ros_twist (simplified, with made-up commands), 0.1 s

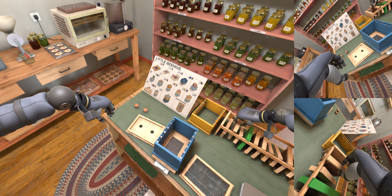R 488 -572 945, 16 -20 -97, 77 64 -1, 4, tips 15 34 124, 16 62 125, 6 44 67, -10 40 59, -21 40 53. L 500 128 1099, 0 0 -100, -71 71 0, 24, tips 15 -27 124, 21 -66 125, 4 -66 125, -12 -67 122, -28 -68 109. Base. Camera 129 -9 1585, 69 -8 -72, -12 -99 0

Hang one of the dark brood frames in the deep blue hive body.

right_twist: {linear: {x: -0.001, y: -0.001, z: 0.143}, angular: {x: 0.00, y: 0.00, z: 0.00}}
right_gripper: {position: 0.000}
right_thumb: {thumb_x: 0.000, thumb_y: 0.000, thumb_z: 0.000}
right_index: {index_x: 0.000, index_y: 0.000, index_z: 0.000}
right_middle: {middle_x: 0.000, middle_y: 0.000, middle_z: 0.000}
right_ring: {ring_x: 0.000, ring_y: 0.000, ring_z: 0.000}
right_little: {little_x: 0.000, little_y: 0.000, little_z: 0.000}
left_twist: {linear: {x: 0.000, y: 0.000, z: 0.000}, angular: {x: 0.00, y: 0.00, z: 0.00}}
left_gripper: {position: 0.023}
left_thumb: {thumb_x: 0.000, thumb_y: 0.000, thumb_z: 0.000}
left_index: {index_x: 0.000, index_y: 0.000, index_z: 0.000}
left_middle: {middle_x: 0.000, middle_y: 0.000, middle_z: 0.000}
left_ring: {ring_x: 0.000, ring_y: 0.000, ring_z: 0.000}
left_little: {little_x: 0.000, little_y: 0.000, little_z: 0.000}
cmd_vel: {linear: {x: 0.000, y: 0.000}, angular: {z: 0.00}}
